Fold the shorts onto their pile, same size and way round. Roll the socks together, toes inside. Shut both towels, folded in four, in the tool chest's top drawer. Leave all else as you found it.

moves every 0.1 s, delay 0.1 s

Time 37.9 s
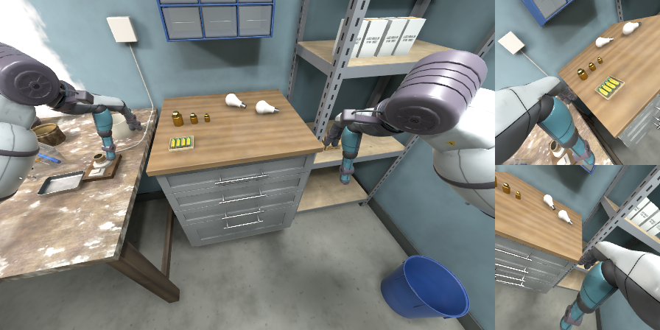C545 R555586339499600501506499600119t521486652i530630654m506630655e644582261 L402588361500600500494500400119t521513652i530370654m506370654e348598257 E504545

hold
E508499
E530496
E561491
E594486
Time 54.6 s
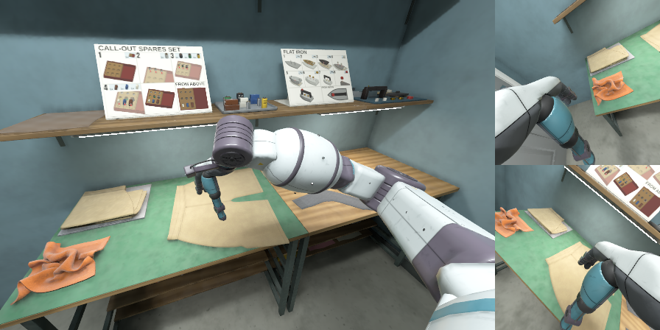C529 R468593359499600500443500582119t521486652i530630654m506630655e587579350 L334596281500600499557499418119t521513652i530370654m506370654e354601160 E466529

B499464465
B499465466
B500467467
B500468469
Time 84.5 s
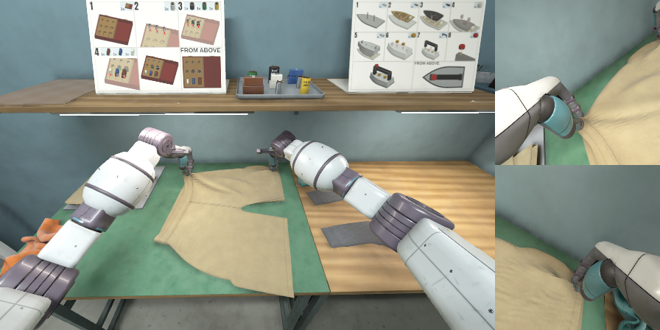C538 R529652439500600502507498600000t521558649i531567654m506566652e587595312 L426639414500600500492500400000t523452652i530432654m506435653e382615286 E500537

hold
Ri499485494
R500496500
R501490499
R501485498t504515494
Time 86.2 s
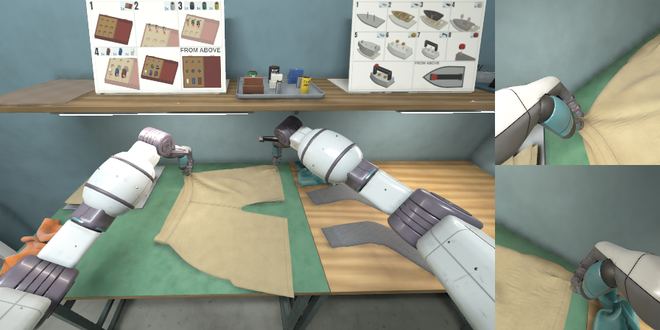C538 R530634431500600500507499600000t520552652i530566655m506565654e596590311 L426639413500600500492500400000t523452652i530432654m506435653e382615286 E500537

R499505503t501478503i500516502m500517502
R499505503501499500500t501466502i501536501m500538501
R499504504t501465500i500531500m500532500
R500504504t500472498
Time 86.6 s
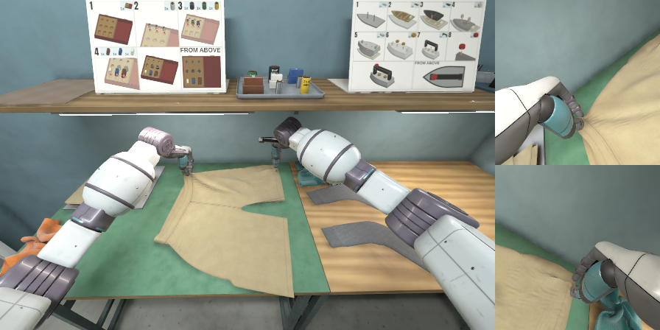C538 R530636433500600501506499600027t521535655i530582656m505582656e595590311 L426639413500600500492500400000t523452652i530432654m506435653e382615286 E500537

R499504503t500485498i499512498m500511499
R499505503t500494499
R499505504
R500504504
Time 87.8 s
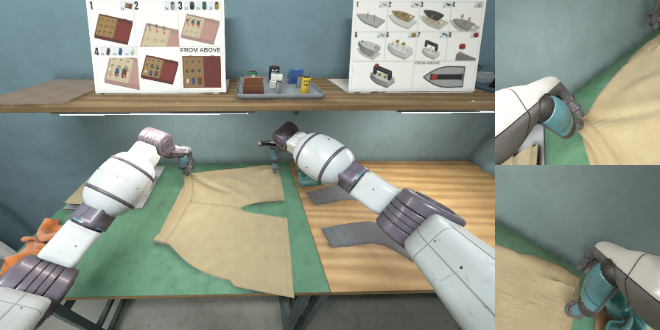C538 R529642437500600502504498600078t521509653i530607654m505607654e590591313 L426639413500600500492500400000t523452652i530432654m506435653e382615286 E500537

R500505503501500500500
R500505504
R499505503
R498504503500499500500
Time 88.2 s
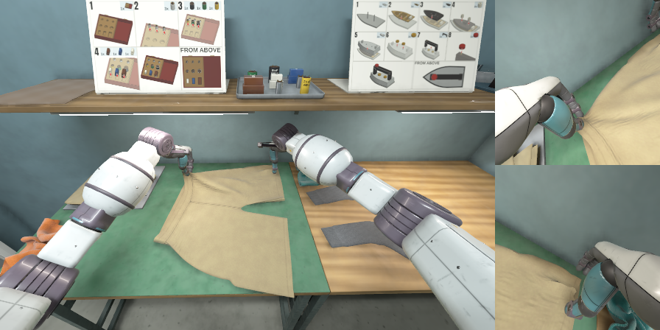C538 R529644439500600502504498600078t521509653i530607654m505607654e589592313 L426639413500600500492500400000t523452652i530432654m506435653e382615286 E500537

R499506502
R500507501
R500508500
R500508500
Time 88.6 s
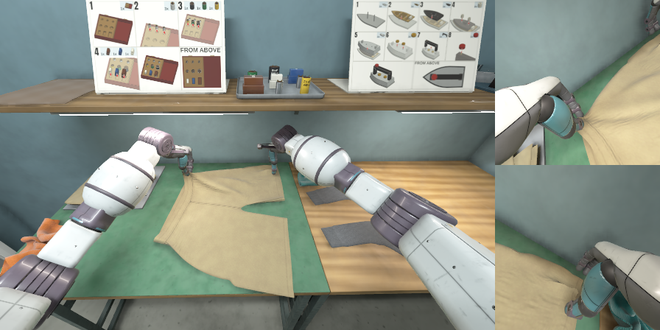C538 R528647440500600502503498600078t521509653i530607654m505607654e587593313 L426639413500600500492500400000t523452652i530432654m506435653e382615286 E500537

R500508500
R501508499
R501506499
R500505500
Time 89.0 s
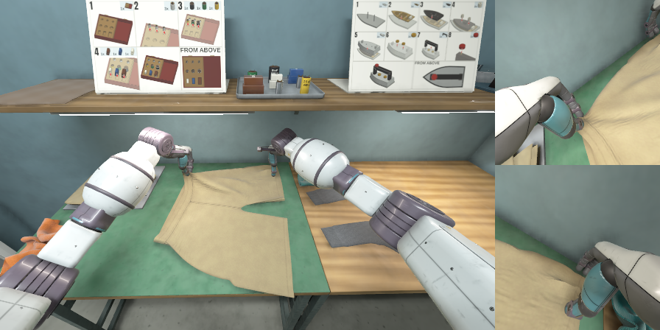C538 R528650440500600502503498600078t521509653i530607654m505607654e587594313 L426639413500600500492500400000t523452652i530432654m506435653e382615286 E500537

R500503500
R500504500
R500503500
R500503500
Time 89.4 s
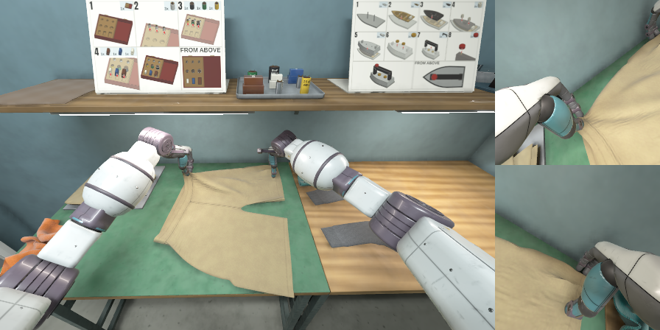C538 R528652440500600502503498600078t522509653i530607654m505607654e587594313 L426639413500600500492500400000t523452652i530432654m506435653e382615286 E500537

R500503500
R500503500
Rt500499500
hold
Rt500503500i500497500m500498500
Ri500498500m501500500
Rt500506500i500496500m500499500
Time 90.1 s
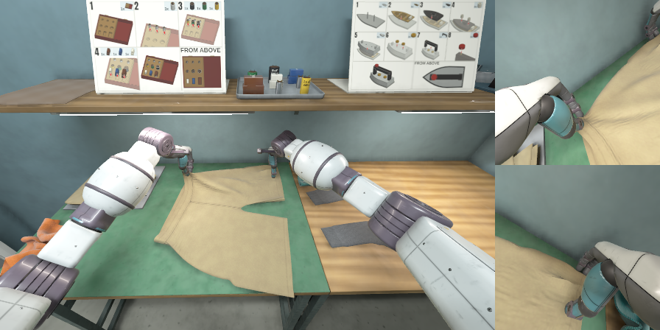C538 R528652440500600502503498600078t521509653i530607654m505607654e586594313 L426639414500600500492500400000t523452652i530432654m506435653e382615286 E500537

Rt500510500i500495500m500498500
Rm500497500
Rt501509500i500496500m500497500
Rt501507500i500497500m500497500
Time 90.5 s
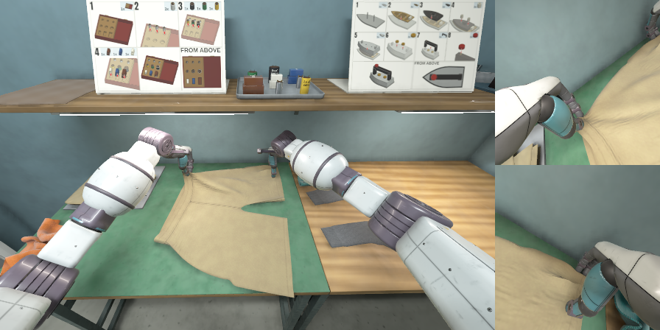C538 R528652440500600502503498600070t521513653i529602654m506605654e586594313 L426639414500600500492500400000t523452652i530432654m506435653e382615286 E500537

Ri500498500
Rt501506500i500498500m500498500
Rt501508500i500498500m500497500
Ri500497500
Rt501508500m500497500
Rt501508500i500497500
Rm500498500
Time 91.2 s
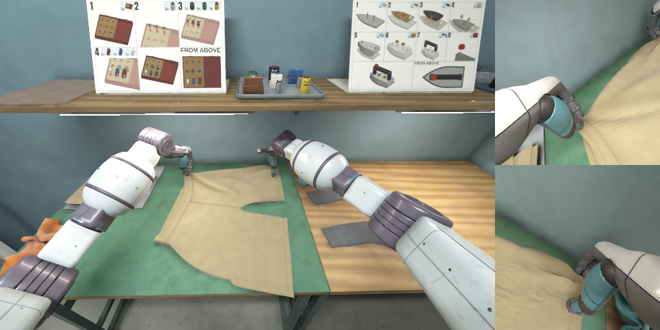C538 R528652440500600502503498600060t521517653i529597654m506600655e586594313 L426639414500600500492500400000t523452652i530432654m506435653e382615286 E500537

Rt500508499i500498500m500498499
Rt500508499i500497500m500497499
Rt500508499
Ri500497500
Rt501507500m500498501
Ri500498500
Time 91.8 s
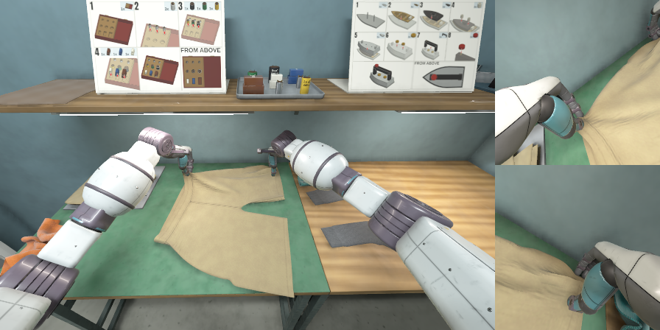C538 R528652440500600502503498600052t521522653i529592654m506596654e586594313 L426639414500600500492500400000t523452652i530432654m506435653e382615286 E500537

Rt501507500i500498500m500497501
Rt500507500i500497500m500497500
Rt500507499m500497499
Rt500508499i500497500m500497499
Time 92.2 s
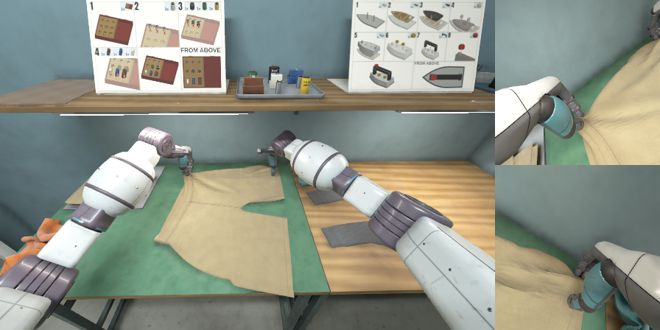C538 R528652440500600502503498600046t521525653i529590654m506593654e586594313 L426639414500600500492500400000t523452652i530432654m506435653e382615286 E500537

Ri500497500
Rt500507499m500498500
Ri500498499m500498500
Rt500507499i500498499
Rm500498500
hold
Ri500499500
hold
hold
Rt500506499i500499500m500499500
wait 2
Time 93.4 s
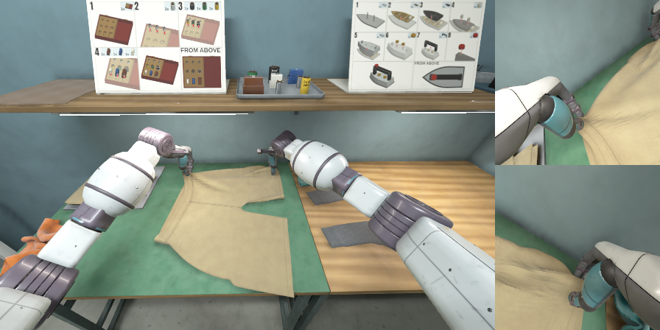C538 R528652440500600502503498600035t522531652i529585654m506588654e586594313 L426639414500600500492500400000t523452652i530432654m506435653e382615286 E500537

Ri500499500
hold
Ri500498500
Rm500499500
hold
Rt500505500
hold
Rm500499500
Rt500506499i500498500
Rm500498500
hold
Rt500506499
Ri500498500
hold
Rt500506499m500499500
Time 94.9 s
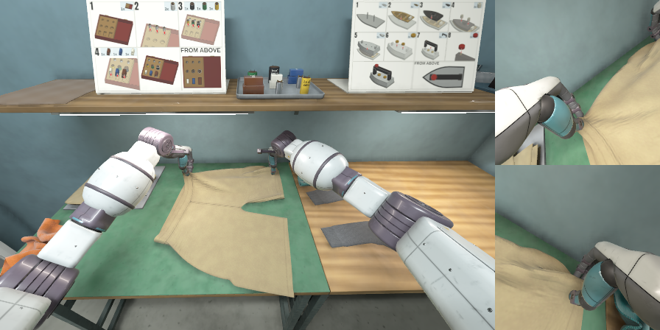C538 R528652440500600502503498600029t522534653i529582654m506584654e587594313 L426639414500600500492500400000t523452652i530432654m506435653e382615286 E500537

hold
hold
Rt500506499i500498499m500499500
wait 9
Rt500509498i500496500m500498500
Rt501512497i500494499m500497499
R501502501t501513497
Ri500495499m500497500
Ri500496499m500498500
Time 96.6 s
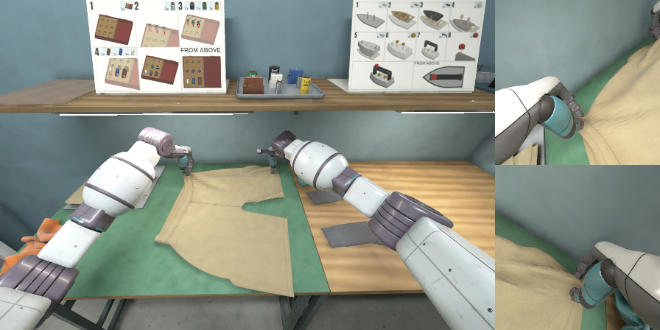C538 R528652440500600502503498600018t523541651i529578653m506581653e587594313 L426639414500600500492500400000t523452652i530432654m506435653e382615286 E500537

R500501500t499505499m500498500
Rt499505499i500496499m500498499
hold
Rt500505499m500498500
Ri500496500
Rt500505499m500498500
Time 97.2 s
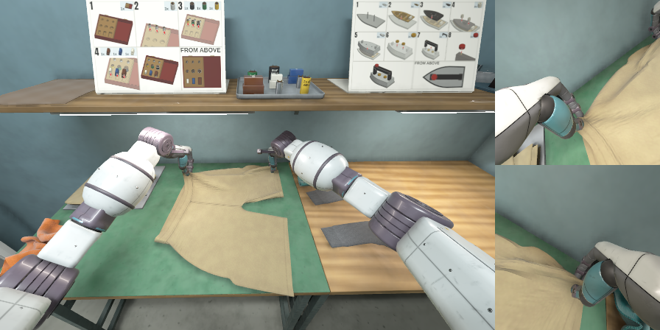C538 R528652440500600502503498600010t523546651i529575652m506578653e587594313 L426639414500600500492500400000t523452652i530432654m506435653e382615286 E500537

Rt500505499m500498500
Rt500505499i500496499m500497500
Ri500495499
Rt500506499m500497500
Ri500495499
Rm500497499
Rt499506498i500494498m500497499
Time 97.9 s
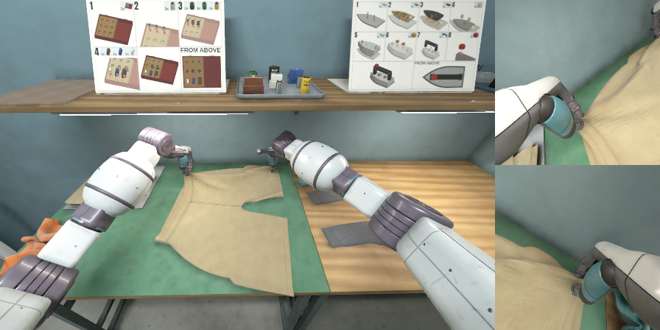C538 R528652440500600503503497600004t523549651i529572653m506575654e587594313 L426639413500600500492500400000t523452652i530432654m506435653e382615286 E500537

Rt499507498
hold
Rt500506498
Rt500506498
Rt500509497i500492498m500497499
Rt501514494i500489496m500495498
R501500500t501515494i500488496
Ri500488496m500495499
Rm500496499
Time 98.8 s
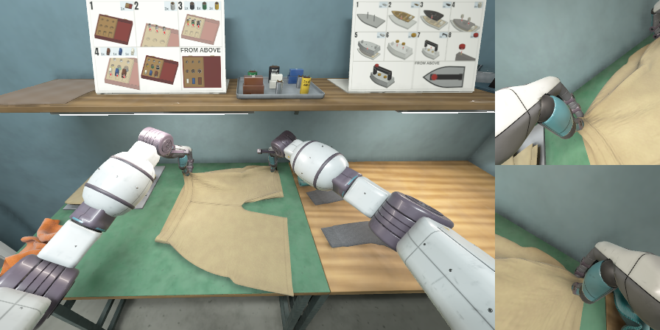C538 R528652440500600502503498600000t523551651i530571653m506571652e587594313 L426639413500600500492500400000t523452652i530432654m506435653e382615286 E500537

R500500500
R500498500t501515494i499488495
R501493499m500496498
R502488498
R502485497m500497499
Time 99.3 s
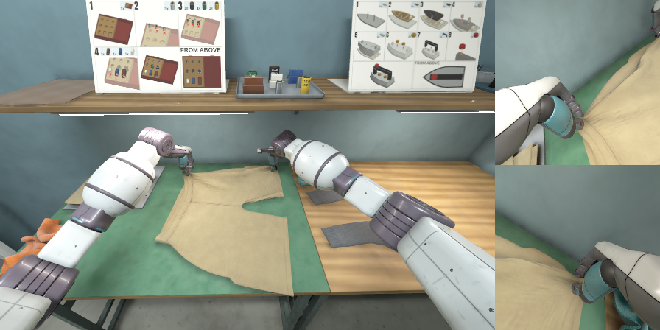C538 R528651439500600502503498600000t523551651i530571653m506570653e587594313 L426639413500600500492500400000t523452652i530432654m506435653e382615286 E500537

R502485496e506499498
R502484493500501500500
R501484490499501500500
R502482489499501500500
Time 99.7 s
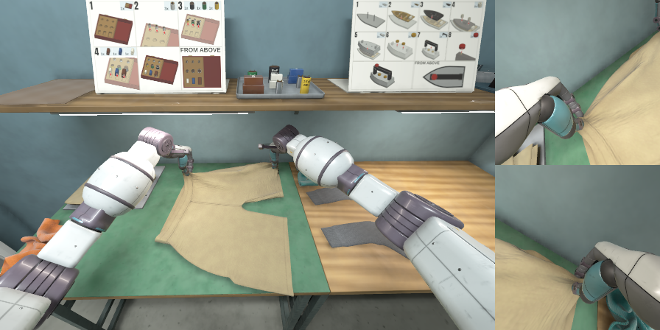C538 R529644437500600503504497600000t523551651i529571653m506570653e591593312 L426639413500600500492500400000t523452652i530432654m506435653e382615286 E500537

R502482488498502500500
R501482488
R501483489499501500500
R501490493499501500500
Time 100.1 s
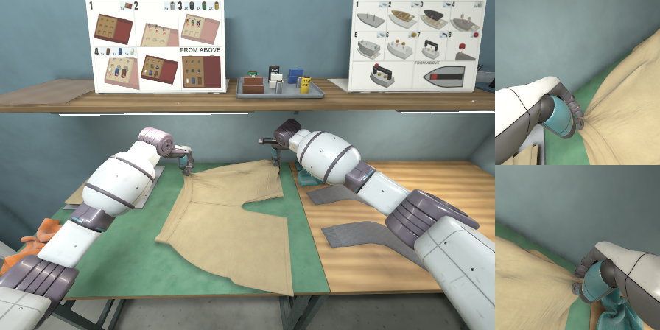C538 R530636432500600501506499600000t523551651i529571653m506570653e595591311 L426639413500600500491500400000t523452652i530432654m506435653e382615286 E500537

hold
hold
hold
hold
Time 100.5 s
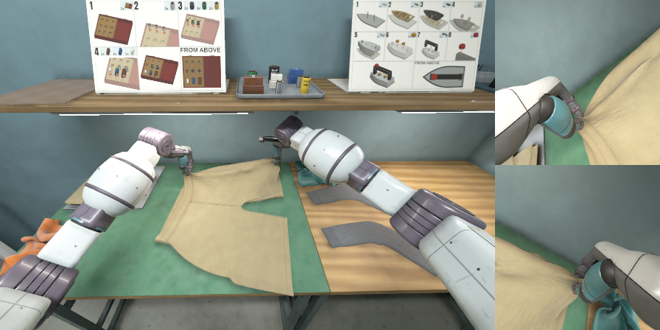C538 R530634430500600500507500600000t523551651i529571653m506570653e597590310 L426639413500600500492500400000t523452652i530432654m506435653e382615286 E500537

hold
hold
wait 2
R499497488501501500500 L500498497501500500500
R498495476502501500500 L500495493503500500500
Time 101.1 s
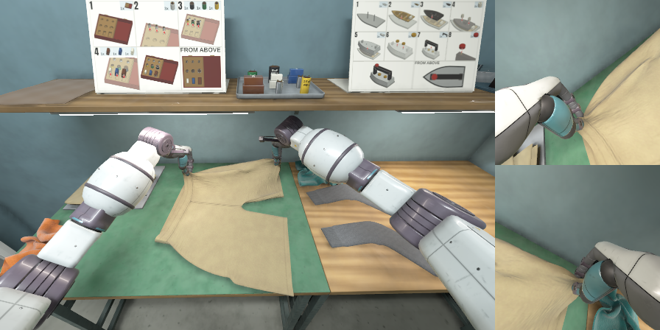C538 R530634430500600500507500600000t523551651i529571653m506570653e597590311 L426639413500600500492500400000t523452652i530432654m506435653e382615286 E500537

R500494471503501500500 L501494490504500500500
R499493472503501500500 L501494490504500500500
R499494473502501500500e516507487 L500495492503500499500
R498495473502501500500i500487496 L500495493503500499500
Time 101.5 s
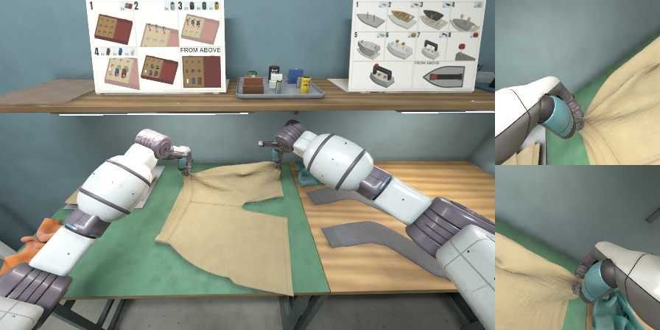C538 R529631419501600505508495600000t522551651i529571653m506570653e605592305 L426637410500600505492505400000t523452652i530432654m506435653e379617282 E500537

R498496472502501500500 L500495493503500500500
R498493473502501500500 L500496491503500500500
R498488476501501500500t501516494m500496498 L500496491503500500500
R498483480500501500500 L500497491503500500500
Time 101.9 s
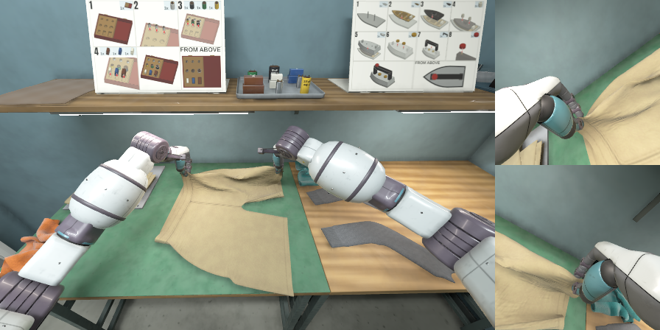C538 R529629407501600509510491599000t522551651i530570654m506570653e612594300 L426635407501600510492510401000t523452652i530432654m506435653e377619278 E500537

R498480482499501500500 L500499491
R498480482499501500500i499487495m501496499 L499499491502500499500
R499480482499501500500 L499498491502500499500
R498480482499502500500 L499498491502500500500
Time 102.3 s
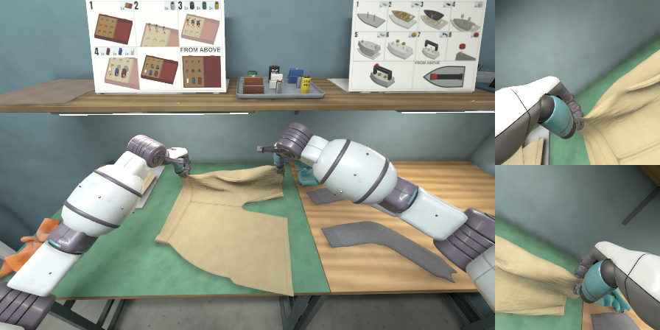C538 R528620398501600509512491599000t522551651i530570654m506569653e616591298 L426634403501599514492514401000t523452652i530432654m506435653e374621272 E500537

R498479482t502517494 L500497492502500500500
R499481483 L500498492502500500500
R500488490e500499500 L500499495
Ri500486495e498502500
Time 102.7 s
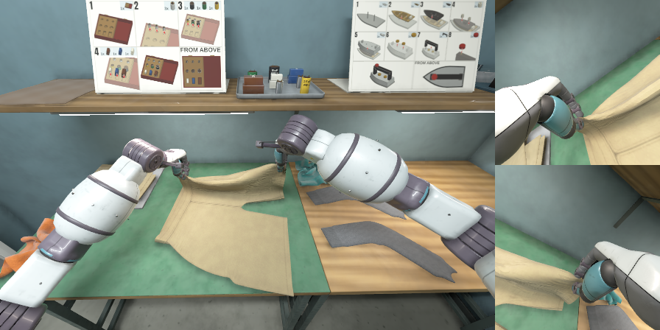C538 R527612390501600509513491599000t522551651i530571654m506569653e618589298 L426632399501598517492517402000t523452652i530432654m506435653e372621269 E500537

Rm500495498
R500500501 L500501500
Rt502517493
Ri499485494
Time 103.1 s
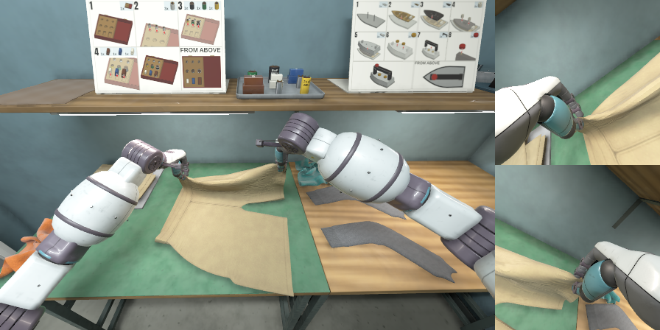C538 R527612390501600508513492599000t522551651i531571654m506569653e617590297 L426633399501599517492517402000t523452652i530432654m506435653e372621269 E500537

L500499499
L500499499
R500499500 L500499499
hold
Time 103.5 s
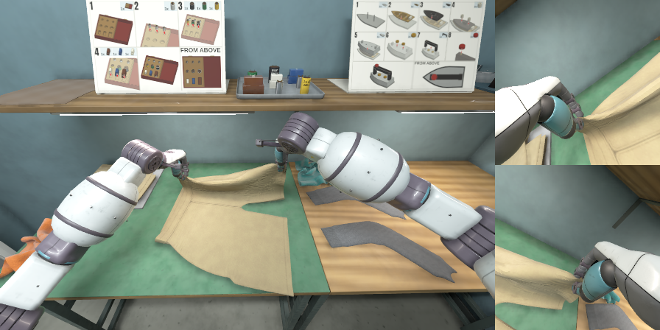C538 R527612390501600508513491599000t522551651i531570654m506569653e617590298 L426632399501599517492517402000t523452652i530432654m506435653e372621269 E500537

hold
hold
hold
B492500500
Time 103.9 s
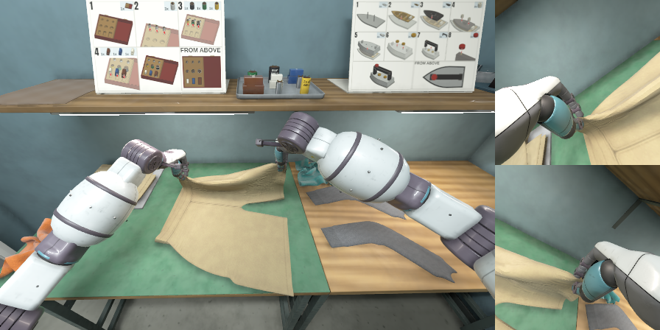C538 R527611390501600508513491599000t522551651i531570654m506569653e617589298 L426632399501599517492517402000t523452652i530432654m506435653e372621269 E500537

B477501500
B462503501
R500494493 B452503501
B449503501
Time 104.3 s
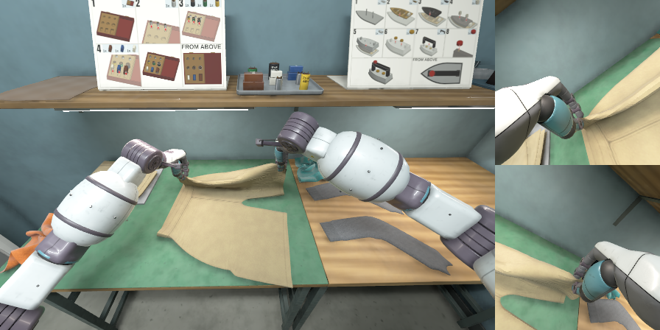C538 R527612389501600508513492599000t522551651i531570654m506569653e617589296 L426633398501599516492516402000t523452652i530432654m506435653e372621267 E500537

B455503500
R501503503500501500500 B468502500
B485501500
hold
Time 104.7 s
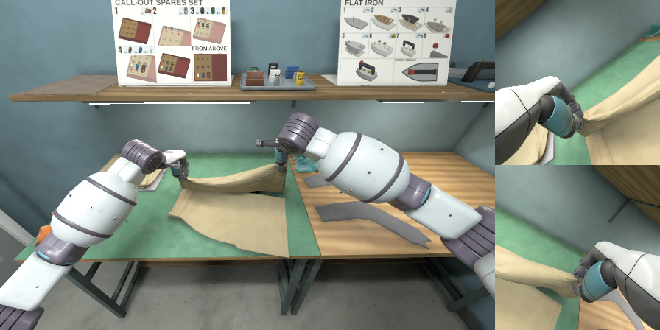C537 R527611391501600509514491599000t522551651i531570654m506569653e617590300 L426631400501598518492518402000t523452652i530432654m506435653e372622271 E500537

hold
hold
hold
hold
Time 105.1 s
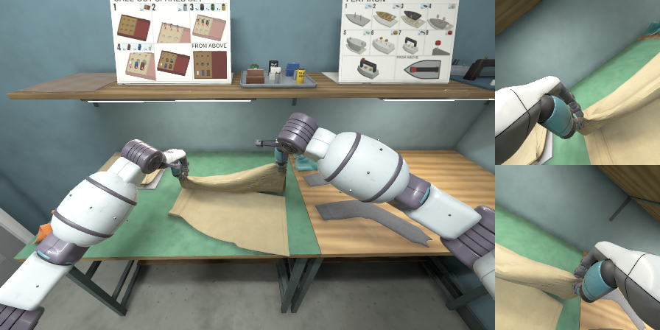C538 R527612390501600508514492599000t522551651i531570654m506569653e617589297 L426633398501599517492517402000t523452652i530432654m506435653e372621268 E500537

hold
hold
R500501501
hold
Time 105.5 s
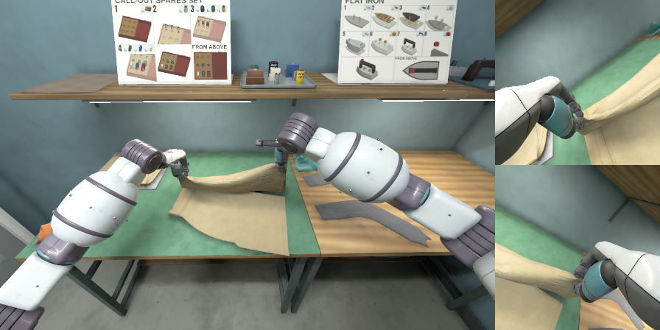C538 R527611390501600509514491599000t522551651i531570654m506569653e617590298 L426632399501599517492517402000t523452652i530432654m506435653e372621269 E500537

hold
hold
hold
hold
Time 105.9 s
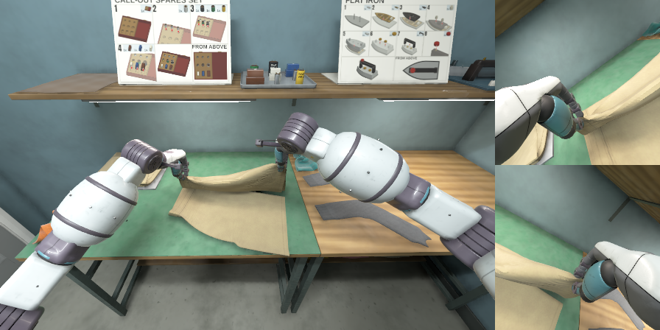C538 R527611390501600509514491599000t522551651i531570654m506569653e617590298 L426632399501599517492517402000t523452652i530432654m506435653e372621269 E500537

R499504493 L500502497
R499509485 L499503493501500500500
R499511481 L499503491
R498509481 L499503492501500500500
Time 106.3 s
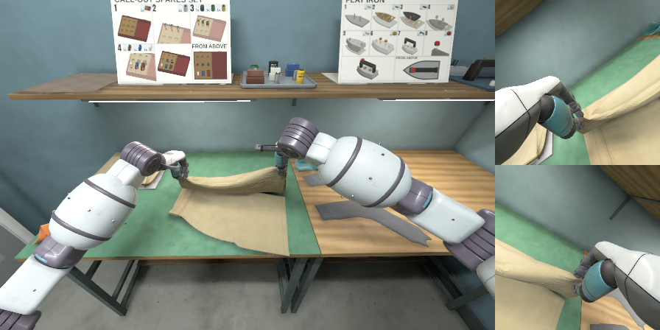C538 R527614386501600509514491599000t522551651i531570654m506569653e618591296 L426633397501598518492518402000t523452652i530432654m506435653e371622268 E500537

R498510482 L499503493
R498511483 L499504493
R498511483 L499504493501500500500
R498510482 L498504493
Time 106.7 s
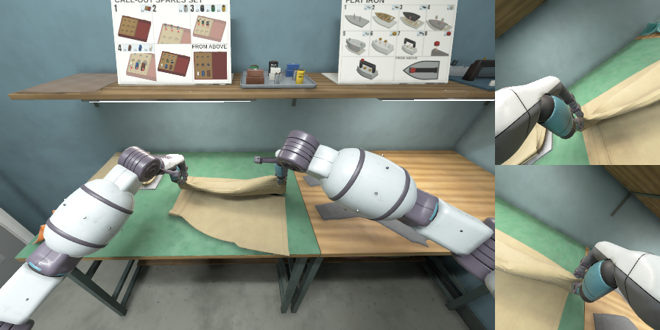C538 R526619378501600509514491599000t522551651i531570654m506569653e621593293 L426635394501598519492519402000t523452652i530432654m506435653e370623264 E500537

R499509482 L498504492501500500500
R498510483 L499504492
R498511483 L500503492
R498511482 L499504493501500500500
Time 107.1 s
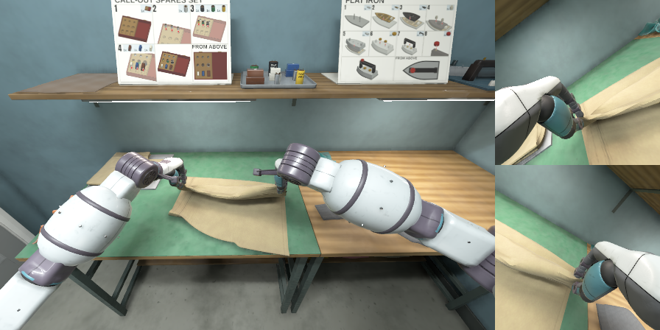C538 R525623370501600509514491599000t522551651i531570654m506569653e623595290 L425636391502598520492520402000t523452652i530432654m506435653e368624260 E500537

R499512484 L499506492
R499514485 L499507491501500500500
R499516485499499500500 L499508492501500500500
R499516485e503510490 L499509492501500500500
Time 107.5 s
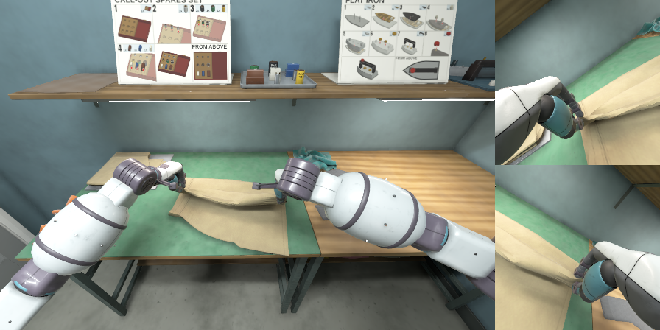C538 R525629363501600509514491599000t522551651i531570654m506569653e625598286 L425639387502598522492522403000t523452652i530432654m506435653e367625256 E500537

R499516485 L500508492502500500500
R499516485 L500509492
R499516485500499500500 L499509492501500500500
R499516485 L499509492501500499500
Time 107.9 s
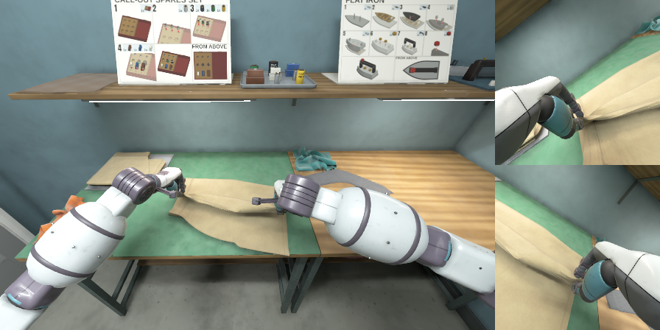C538 R524636357501600508513492599000t522551651i531570654m506569653e626602282 L425643384502597524491524403000t523452652i530432654m506435653e366627251 E500537

R499516485 L499508492502500499500
R499515486 L499508492
R499508491 L500505495
hold
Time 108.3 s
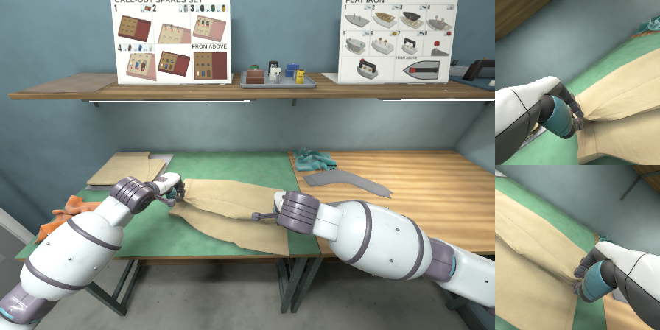C538 R524642351501600508512492599000t522551651i531570654m506569653e628604278 L425646380503597526492526404000t523452652i530432654m506435653e365629246 E500537

R500500500
hold
hold
hold
R500502496 L500501495499500501500
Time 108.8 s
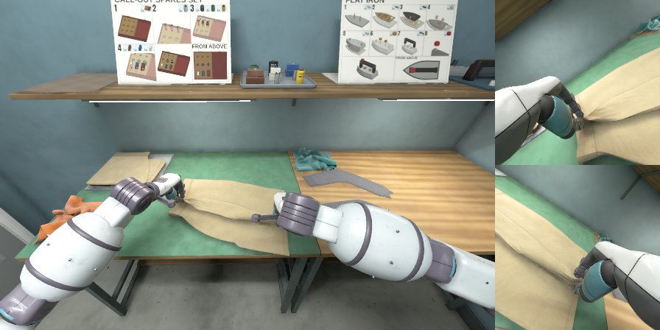C538 R524643351501600508512492599000t522551651i531570654m506569653e628605278 L425646380503597526492526404000t523452652i530432654m506435653e365629245 E500537

R500504492499500500500 L500503491497500501500
R500505489498500500500 L499504490496500500500
R500504489497500500500 L500503490496500500500
R500504489497500500500 L500503490496500500500
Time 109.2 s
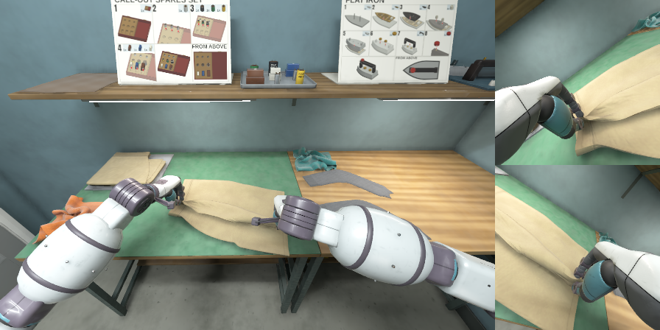C538 R524644348501600507512493599000t522551651i531570654m506569653e628605277 L424647377502597522492522403000t523452652i530432654m506435653e363628244 E500537

R501504491498500500500 L501503491496500500500
R501503494 L500502495
R500501498499500500500 L500501498
hold
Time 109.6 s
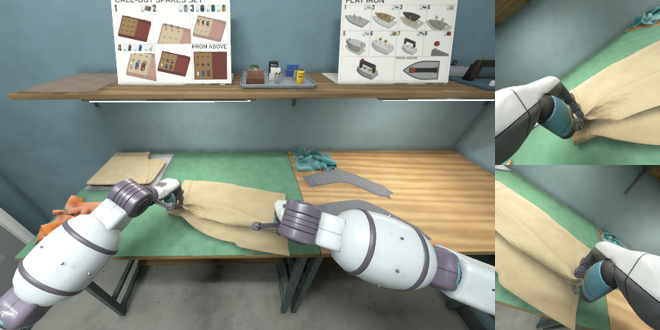C538 R524646344501600504512496599000t522551651i531570654m506569653e629606276 L424649373502598518492518402000t523452652i530432654m506435653e362627244 E500537

hold
hold
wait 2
R500501500 L501500501
hold
